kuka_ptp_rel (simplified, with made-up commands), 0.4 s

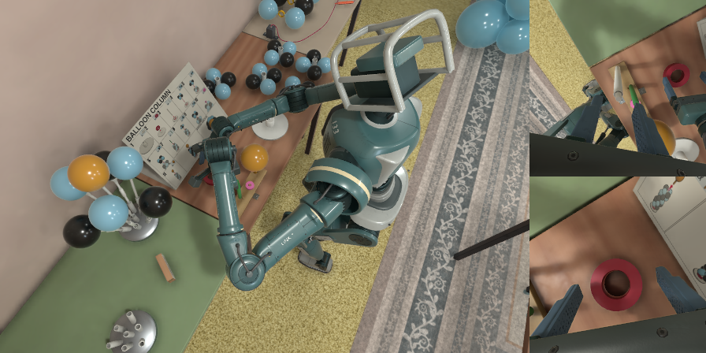R joints 61 -16 -63 54 -128 74 -13, 504 206 52, 14 40 -91, 95 -31 1, 94. L joints 77 70 -51 122 -78 115 103, 347 311 253, 0 -1 -100, 76 -64 1, 39. Torso joints 318. Base. Camera 54 639 1144, 21 -41 -89, -89 -46 0

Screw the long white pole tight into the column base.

R: PTP_REL {A1 -2.28, A2 -0.21, A3 -1.63, A4 -1.79, A5 -0.73, A6 -3.14, A7 -0.80}
R: GRIP(68.0)
